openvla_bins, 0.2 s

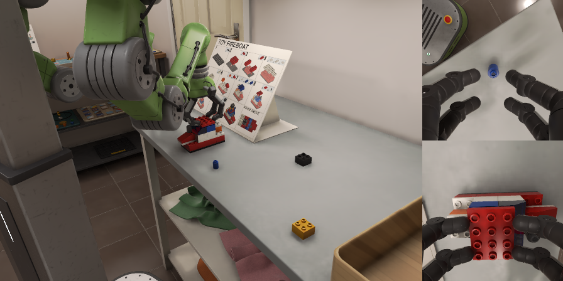R -24 -57 1020, 8 89 45, -86 29 -41, 41, tips 18 -30 130, 18 28 129, -18 28 129, -18 -29 130. L -212 -104 1192, 7 90 44, 4 -44 90, 28, tips 18 22 147, 18 -22 147, -18 -22 147, -18 22 147. Base. Camera 469, -7 -90 -44

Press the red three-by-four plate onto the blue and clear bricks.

128 132 129 128 128 128 53 128 127 130 128 128 128 128 127 128 128 128 128 128 128 128 128 128 128 56 128 128 128 128 128 128 128 128 128 128 128 128 128 128 128
